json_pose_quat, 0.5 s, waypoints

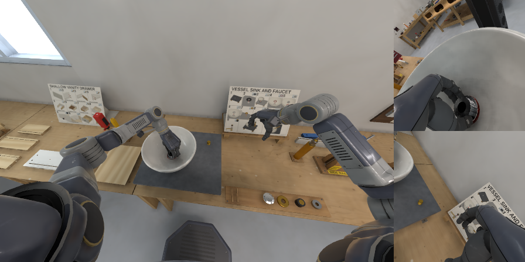R 518 -207 1103, 0 0 -100, 88 48 0, 70, tips 15 4 125, 23 89 126, 6 89 125, -10 40 66, -21 39 60. L 475 195 906, 0 0 -100, 60 80 0, 32, tips 20 -23 124, 22 -72 125, 6 -68 125, -10 -40 60, -21 -41 55. Base. Camera 112 9 1539, 65 8 -76, 13 -99 0
{"right": {"position": [0.518, -0.207, 1.103], "rotation": [0.002, -0.511, -0.859, 0.000], "gripper": 0.070, "thumb": [0.015, 0.004, 0.125], "index": [0.023, 0.089, 0.126], "middle": [0.006, 0.089, 0.125], "ring": [-0.010, 0.040, 0.066], "little": [-0.021, 0.039, 0.060]}, "left": {"position": [0.475, 0.195, 0.906], "rotation": [0.001, 0.317, 0.948, 0.000], "gripper": 0.032, "thumb": [0.020, -0.023, 0.124], "index": [0.022, -0.072, 0.125], "middle": [0.006, -0.068, 0.125], "ring": [-0.010, -0.040, 0.060], "little": [-0.021, -0.041, 0.055]}, "base": [0.000, 0.000, 0.000]}

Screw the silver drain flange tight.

{"right": {"position": [0.518, -0.208, 1.103]}, "left": {"position": [0.473, 0.195, 0.906], "rotation": [0.000, 0.384, 0.923, 0.002], "gripper": 0.017, "thumb": [0.017, -0.069, 0.102], "index": [0.021, -0.044, 0.116], "middle": [0.005, -0.046, 0.114], "ring": [-0.010, -0.041, 0.058], "little": [-0.021, -0.041, 0.052]}}
